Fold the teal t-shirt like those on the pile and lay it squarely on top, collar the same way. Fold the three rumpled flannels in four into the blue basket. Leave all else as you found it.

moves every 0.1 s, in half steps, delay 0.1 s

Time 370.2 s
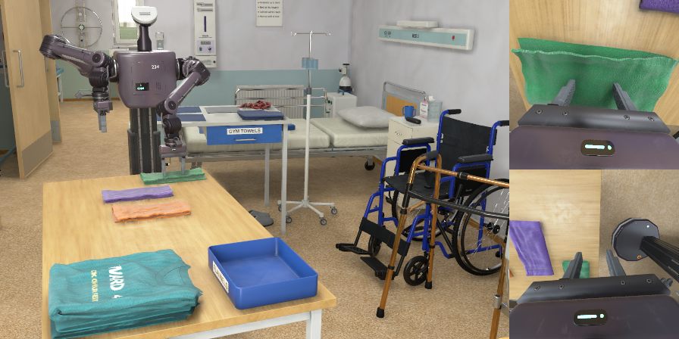C516 R338621828500600500458500591044e278536870 L411670830500600500406500465071e433567895

L500510503
hold
L502504504
hold
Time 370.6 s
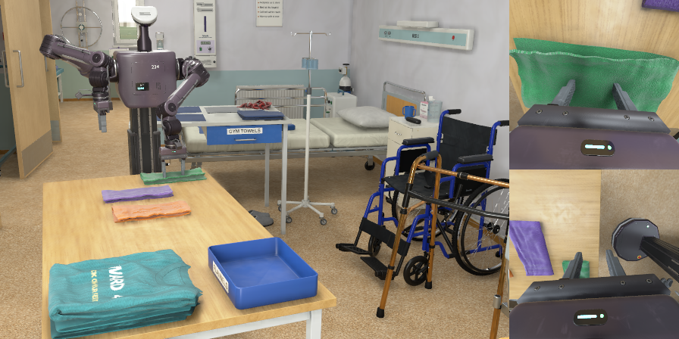C516 R338621828500600500458500591044e278536870 L411672830500600500406500465071e433569895

R502498501
L502504504500502500490
L502504504500502500490
L502502504500500500490
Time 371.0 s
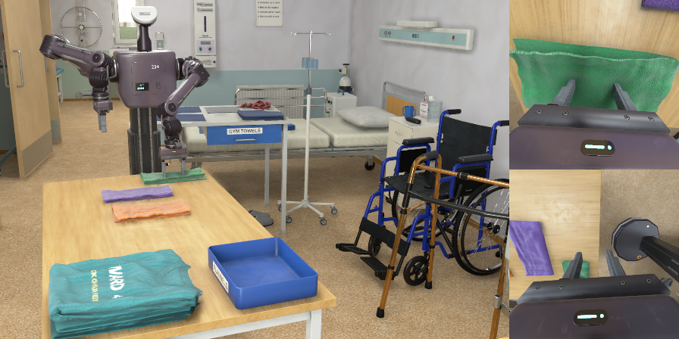C516 R338621828500600500458500591044e279536870 L411672830500600500406500466071e433569895

hold
L502504504500500500490
L501504506500500500490
L501504506500500500490
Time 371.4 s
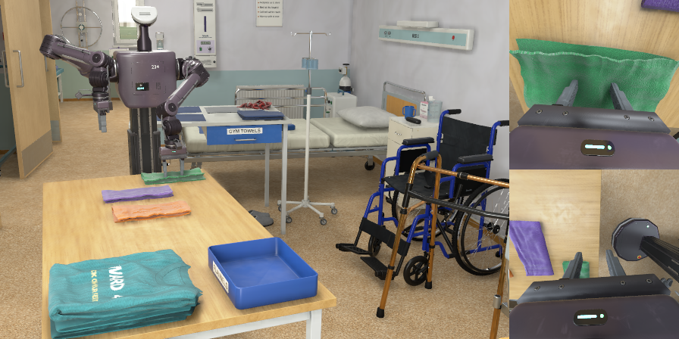C516 R338621828500600500458500591044e279536870 L411672830500600500406500465061e433569895

L502504504500500500490
L502504504500500500490
L502504504500500500490
L502504504500500500490
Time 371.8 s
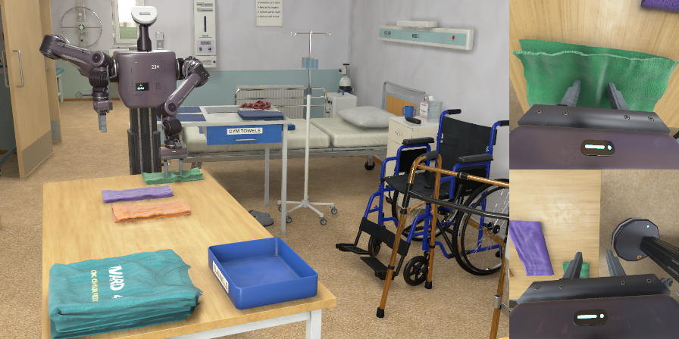C516 R338621828500600500458500591044e279536870 L411672830500600500406500465051e433569895

hold
L501504506500500500490
L501504506500500500490
L501504506500500500490
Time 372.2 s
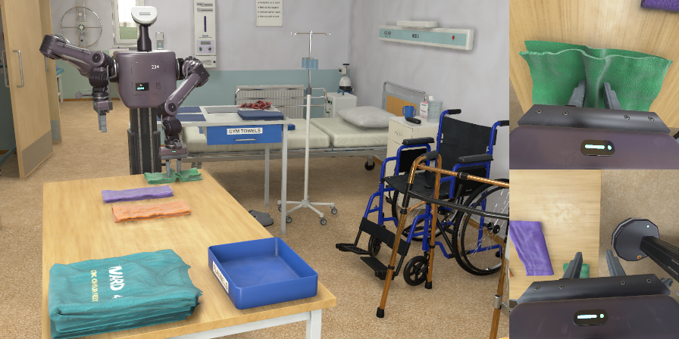C516 R338621828500600500458500591044e279536870 L411672830500600500406500466032e433569895

L502504507500500500490
L503504505500500500490
L502504504500500500490
L501504506500500500492
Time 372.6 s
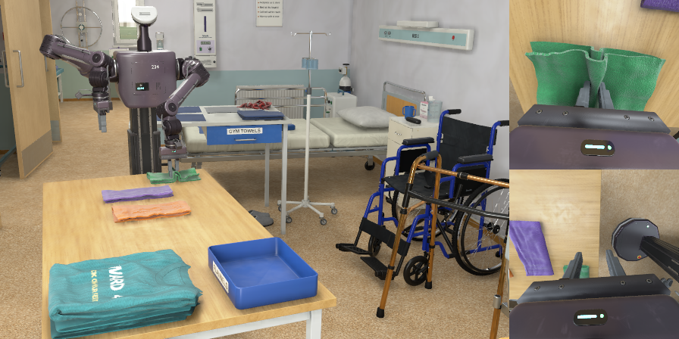C516 R338621828500600500458500591044e279536870 L411672830500600500406500466015e433568895

L501504506500500500493
L502504507500500500495
L502504507500500500495
L502504507503500500495
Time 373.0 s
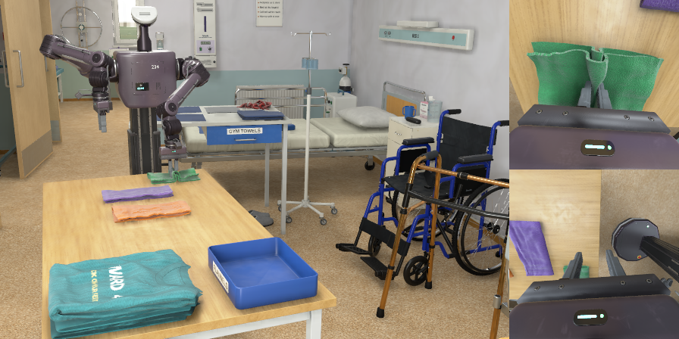C516 R338621828500600500458500591044e279536870 L411672830500600499406500466011e433568895

hold
L502504507500498500500
hold
hold
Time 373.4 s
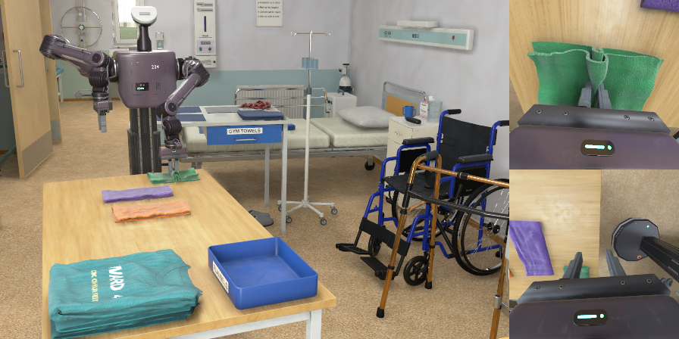C516 R338621828500600500458500591044e279536870 L411672830500600500406500465010e433568895

hold
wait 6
L501492506
L501476506
L502456504
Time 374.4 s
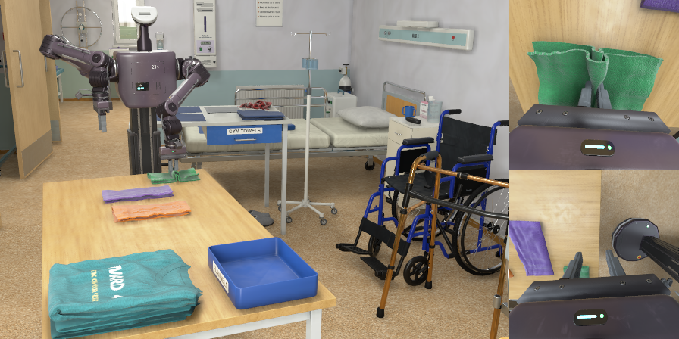C516 R338621828500600500458500591044e279536870 L411671830500600500406500465010e433568895

L502440504
L501436506
L502438504
L502438504
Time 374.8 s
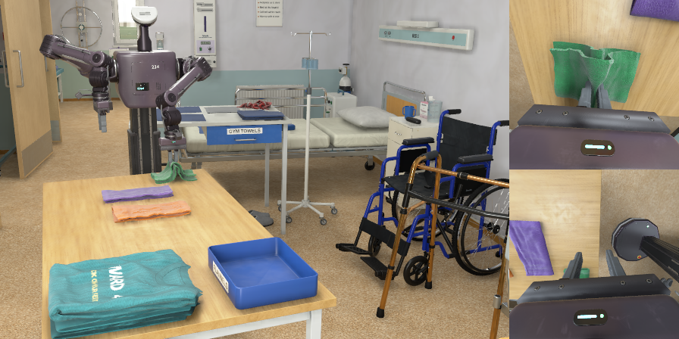C516 R338621828500600500458500591044e278536870 L411660830500600500406500465010e436561896

L502438507
L503436510
L503438510
L503438512
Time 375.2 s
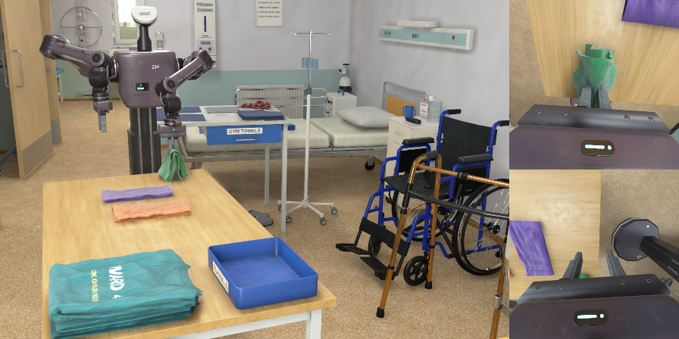C516 R338621828500600500458500591044e278536870 L411646831500600500406500465010e438553898

L505440517
L509448530
L514456541
L517462549e531464529
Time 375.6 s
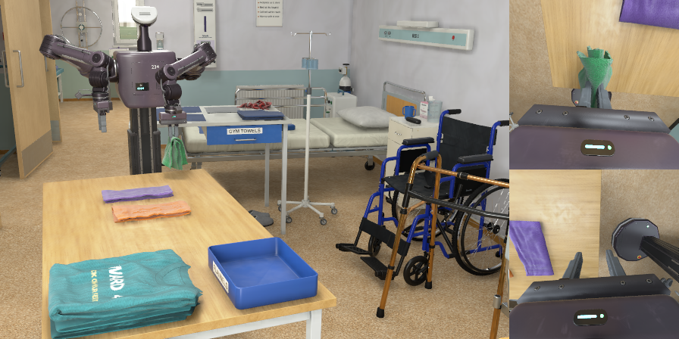C516 R338621828500600500458500591044e278536870 L412634834500600500406500465010e442545902

L519468553e530460533
L520472556e534472532
L518476558
L518480558
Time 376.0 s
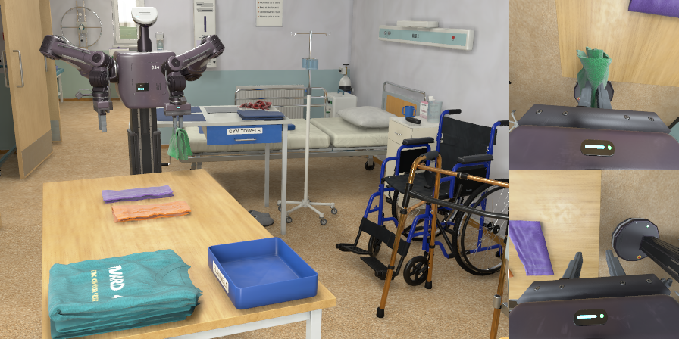C516 R338621828500600500458500591044e279537870 L416627845500600499406500465010e451537910

L518480558
L520486559e527476537
L519490560e525474540
L517492562e529486538
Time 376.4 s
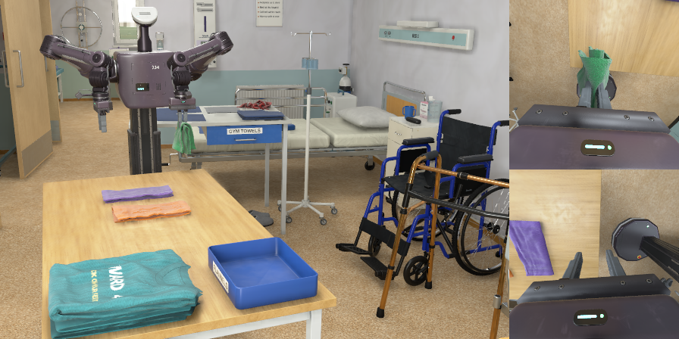C516 R338621828500600500458500591044e279537870 L420623857500600500406500465010e460533918

L517494562
L517496562
L517496559
L515496550
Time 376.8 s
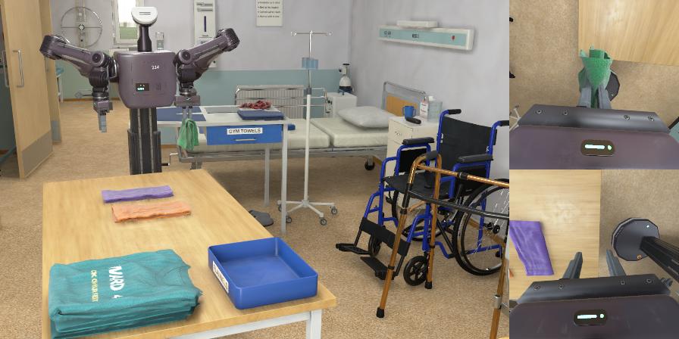C516 R338621828500600500458500591044e279537870 L424622871500600500406500465010e467531928

L509496537
L504498524
L500500513
L501500506
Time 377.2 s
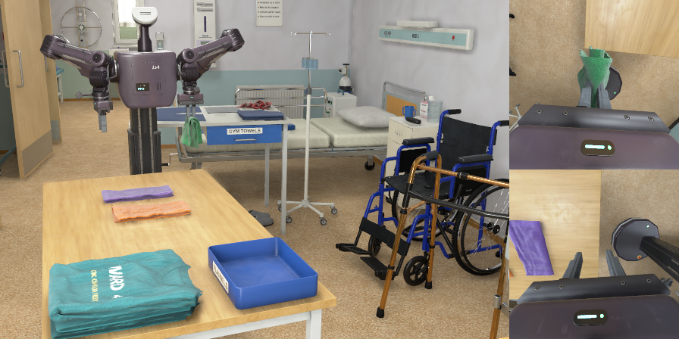C516 R338621828500600500458500591044e279537870 L426621879500600500406500465010e472531934

hold
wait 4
L499498502
hold
L499500502
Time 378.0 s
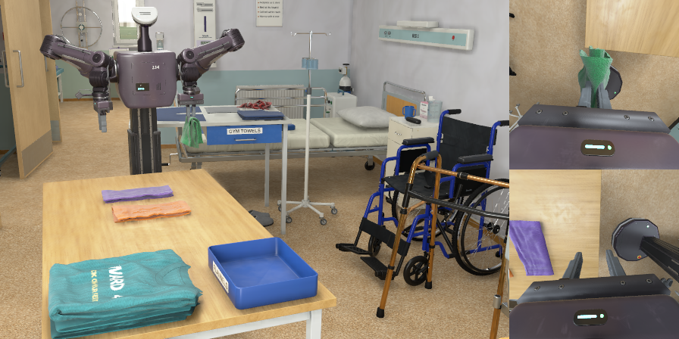C516 R338621828500600500458500591044e279537870 L426621879500600500406500465010e472531934

hold
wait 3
B500503497
B500507492
B501513487
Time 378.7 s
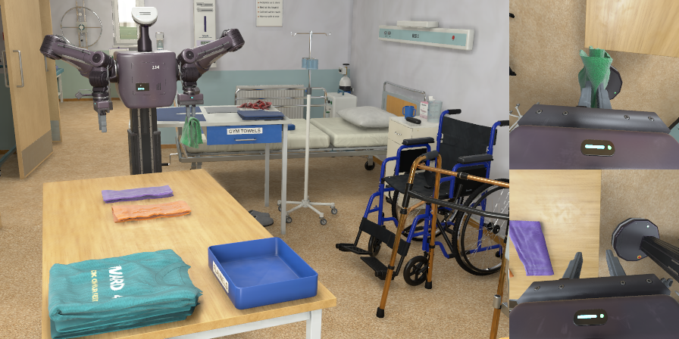C516 R338621828500600500458500591044e279537871 L426621879500600500406500465010e472531934

B501518481
B501523475
B501527470
B502532466
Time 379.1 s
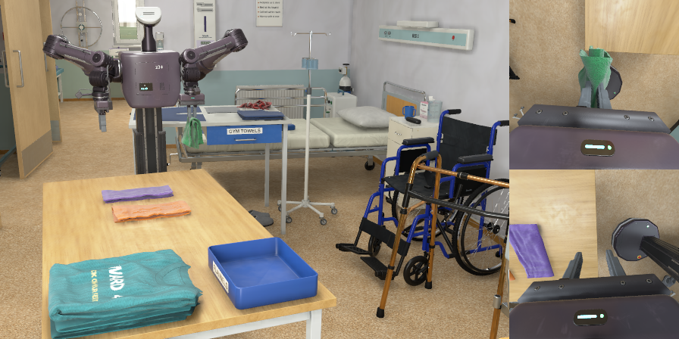C516 R337621831500600500463500593044e281537877 L428621877500600500404500471010e478531930

L500498503500502500500 B503537461
B503541455
B503544451
B504548447
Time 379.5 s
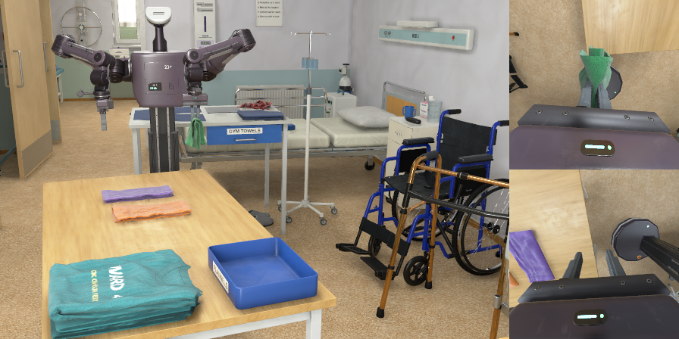C516 R337621839500600500475500597044e286537891 L432621874500600500402500483010e488531920

B505552443
B505556440
B505559437
B505561434
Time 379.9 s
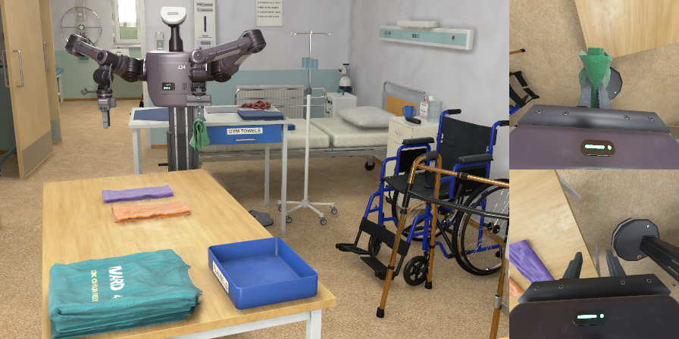C516 R337621850500600500492500600044e297537910 L437621867500600500400500500010e500531903

B506563431
B507565429
B507566427
B507568426
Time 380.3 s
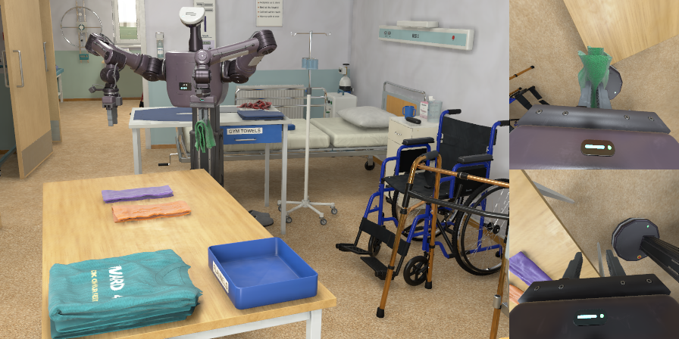C516 R341621863500600500513500599044e314537930 L442621859500600500402500521010e511531880

B507569425
B507569424
B507569424
B507569425
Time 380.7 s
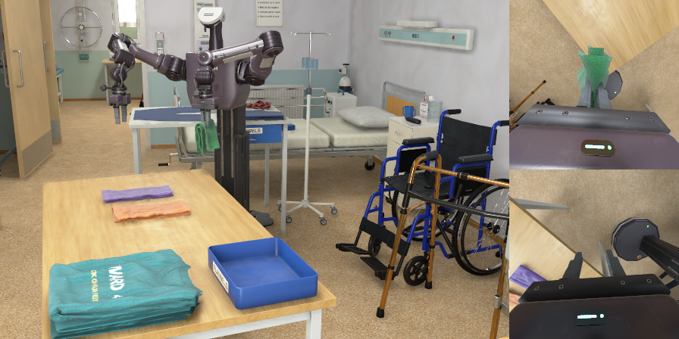C516 R348621876500600500535500593044e337537948 L446621848500600500410500543010e517531854

B507568426
B507567427
B506565428
B506564430
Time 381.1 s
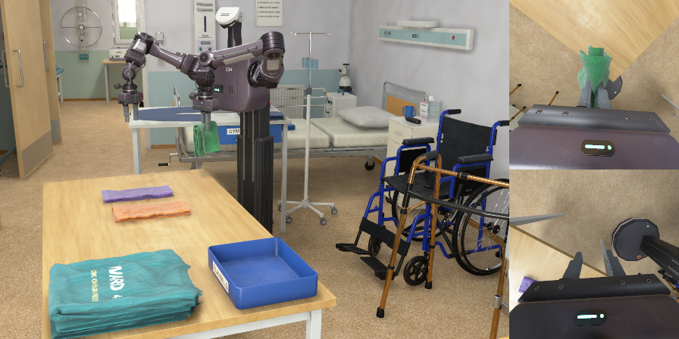C516 R357621886500600500556500583044e363537959 L446621838500600500422500562010e517531826

B506562433
B506559435
B505556438
B504554442
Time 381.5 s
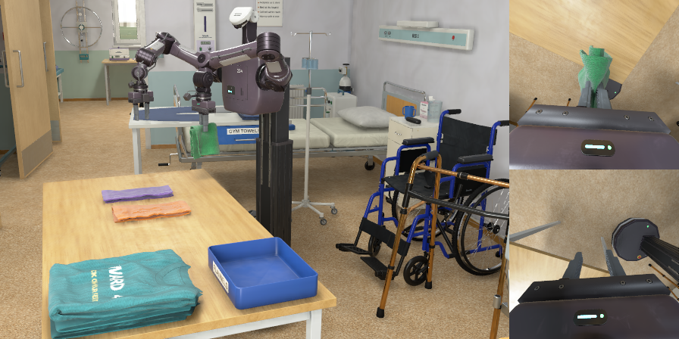C516 R368621894500600500572500569044e389537964 L445621828500600500437500577010e511531802

B504550445
B504546449
B503542454
B502539459
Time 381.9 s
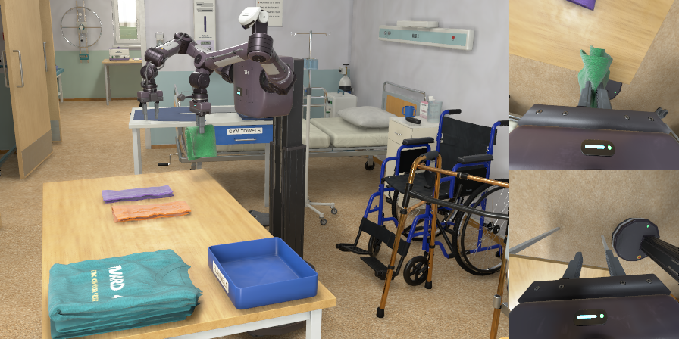C516 R378621899500600500583500556044e410537964 L442621820500600500451500587010e503531783

B502534463
L503498502 B502529468
B502525473
B501520478
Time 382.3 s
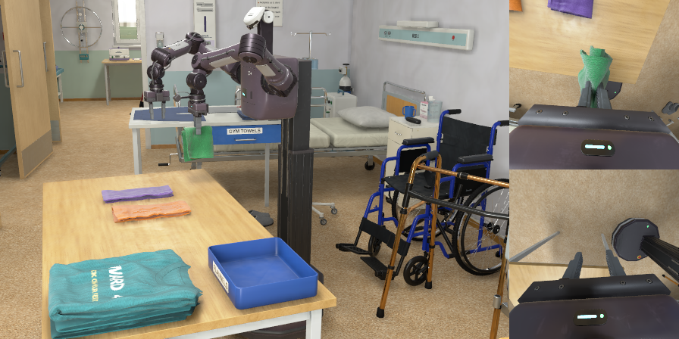C516 R385621901500600500589500546044e424537962 L439621815500600500461500592010e496531772

B500514484
B500509490
B500505495
B500503498
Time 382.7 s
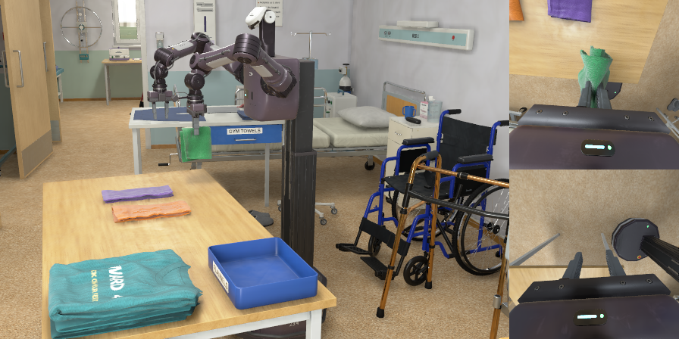C516 R388621901500600500591500541044e431537961 L438621813500600500466500594010e492531767

B501505500
B501510500
B502516500
B502522500
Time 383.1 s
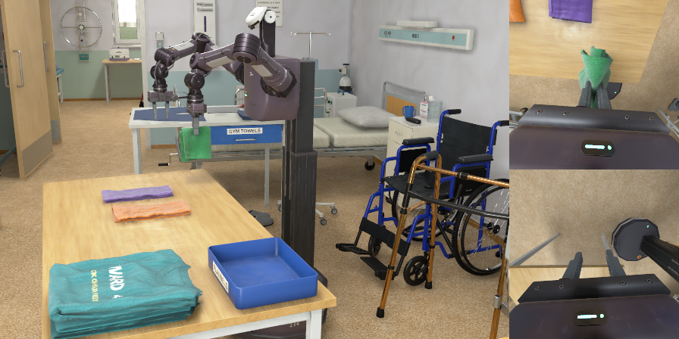C516 R388621901500600499591500541044e432537959 L438621812500600500467500594010e493531764

B503526500
B503530500
B504535500
B504539500
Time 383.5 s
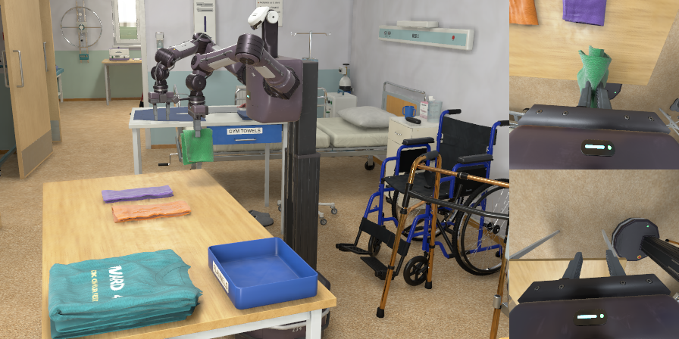C516 R391621889500600500591500541044e434537948 L441621800500600500467500594010e495531753

B504543499
B505546499
B505550500
B505554500
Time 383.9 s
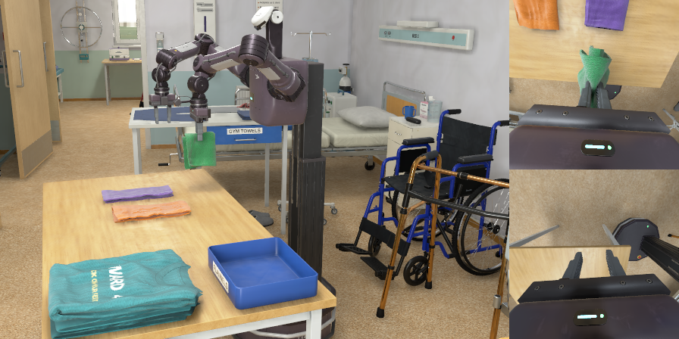C516 R395621871500600500591500541044e439537930 L445621783500600500467500594010e499531735

B506557500
B507560499
B507562499
B506564499
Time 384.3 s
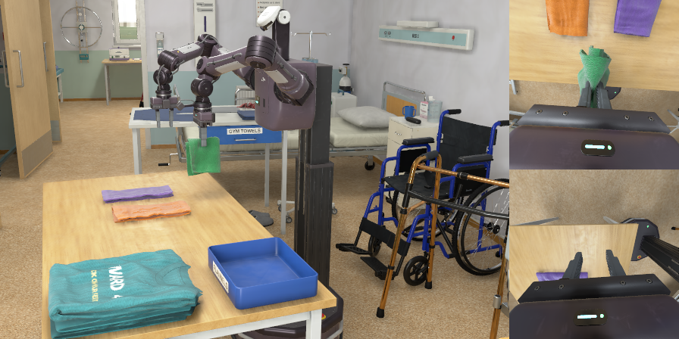C516 R401621846500600500591500541044e444537905 L451621758500600500467500594010e505531711

B506566500
B507567500
B507568500
B507569500
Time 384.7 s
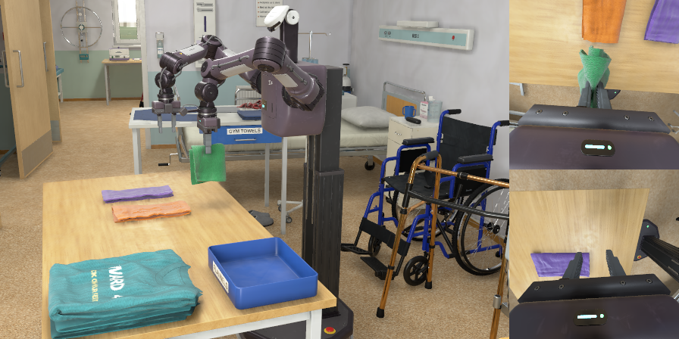C516 R408621818500600500591500541044e451537877 L457621730500600500467500594010e511531682

B507569499
B508569499
B507569500
B507568500
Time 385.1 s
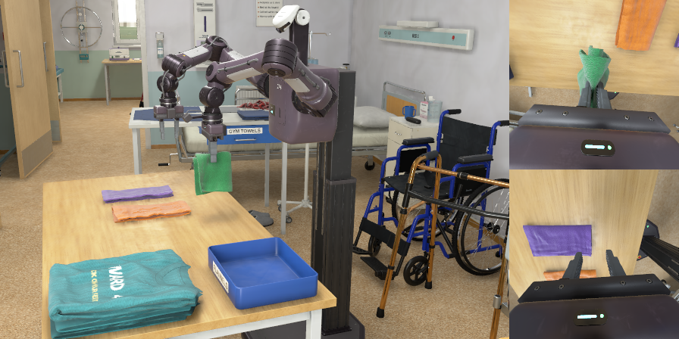C516 R415621788500600500591500540044e458537847 L464621700500600500467500594010e518531652

B507567499
B507566499
B506564500
B506561500
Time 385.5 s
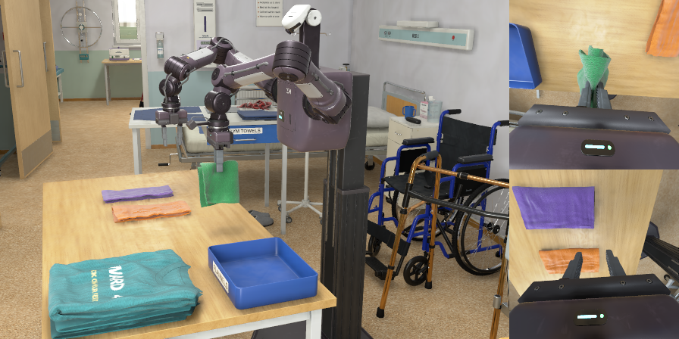C516 R422621759500600500592500540044e465537818 L471621670500600500467500595010e525531623

B506559499
B506556499
B506553500
B505550500
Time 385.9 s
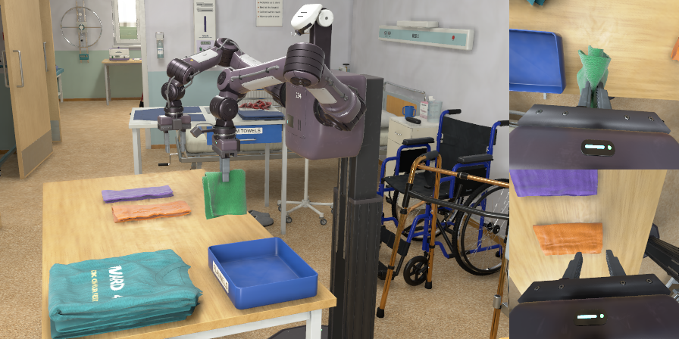C516 R428621733500600500592500540044e472537792 L477621644500600500467500595010e531531597

B505546500
B505542499
B504538500
B503534500
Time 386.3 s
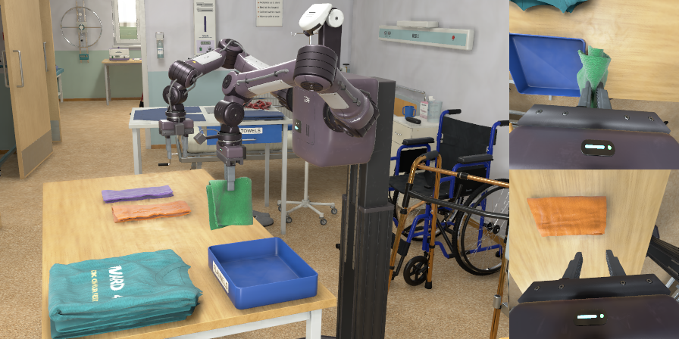C516 R432621713500600500592500540044e476537772 L481621624500600500467500595010e535531577

B503529500
B503524499
B502520500
B501515500
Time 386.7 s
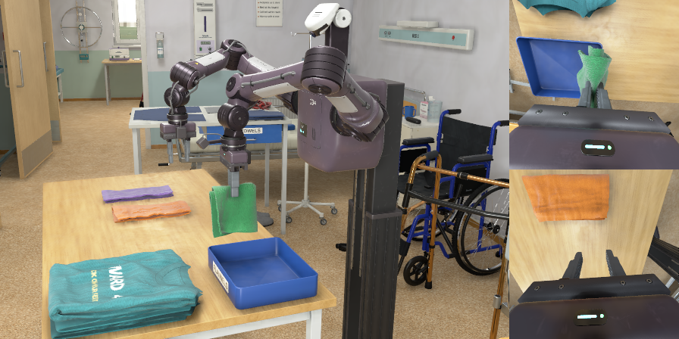C516 R435621700500600500592500540044e479537759 L484621611500600500468500595010e538531564

B501510500
B501505500
hold
hold
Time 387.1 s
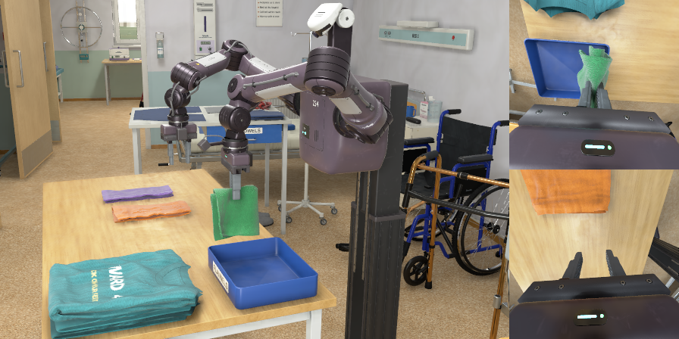C516 R436621695500600500592500540044e480537754 L485621606500600500468500595010e539531559

hold
hold
hold
hold
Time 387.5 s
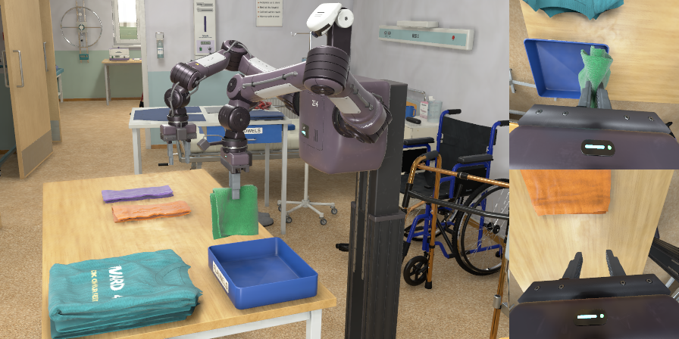C516 R436621695500600500592500540044e480537754 L485621607500600500468500595010e539531559

hold
hold
hold
hold
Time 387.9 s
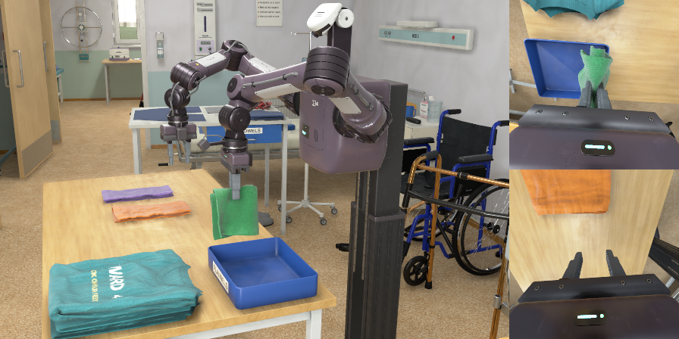C516 R436621695500600500592500540044e480537754 L485621606500600500468500595010e539531559

hold
hold
L508504499
L516510500502500501500
